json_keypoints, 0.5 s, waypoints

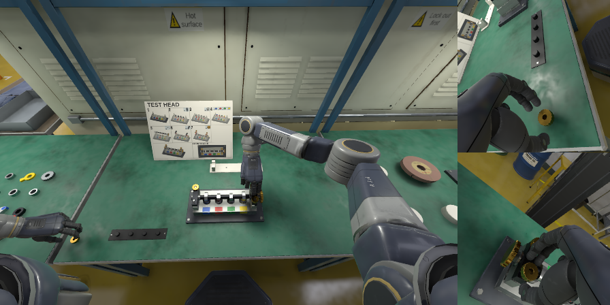R 451 -104 124, 0 0 -100, -100 -1 0, 35, tips 15 22 124, 23 72 125, 6 72 125, -10 40 66, -22 40 60. L 295 589 40, 0 0 -100, -35 94 0, 40, tips 15 -19 124, 24 -74 126, 6 -75 125, -10 -40 66, -21 -39 60. Base. Camera 112 1 711, 66 -1 -75, -2 -100 0
{"right": {"points": [451.6, -104.2, 243.9, 478.5, -103.7, 123.8, 423.8, -104.3, 124.0], "thumb": [14.9, 22.2, 123.9], "index": [23.4, 72.1, 124.9], "middle": [6.3, 71.7, 125.2], "ring": [-9.7, 40.4, 66.1], "little": [-21.6, 39.6, 59.5]}, "left": {"points": [295.4, 589.0, 159.6, 284.5, 617.1, 39.6, 305.4, 560.6, 39.6], "thumb": [14.9, -19.1, 124.3], "index": [23.6, -74.1, 125.7], "middle": [6.3, -74.6, 125.4], "ring": [-9.7, -40.0, 65.9], "little": [-21.4, -39.3, 59.6]}, "base": [0.0, 0.0, 0.000]}

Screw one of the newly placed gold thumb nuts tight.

{"right": {"points": [451.5, -104.2, 243.9, 476.6, -103.7, 123.8, 425.6, -104.2, 124.0], "thumb": [14.9, 23.2, 124.5], "index": [23.4, 69.1, 125.1], "middle": [6.3, 70.0, 125.8], "ring": [-9.9, 40.3, 66.1], "little": [-21.4, 39.6, 59.5]}, "left": {"points": [294.2, 582.8, 136.1, 285.3, 605.3, 16.1, 302.1, 559.9, 16.2], "thumb": [14.9, -27.1, 124.3], "index": [23.6, -66.1, 125.7], "middle": [6.3, -66.1, 125.5], "ring": [-9.8, -40.0, 65.9], "little": [-21.3, -39.3, 59.6]}, "base": [-0.2, 0.0, 0.000]}
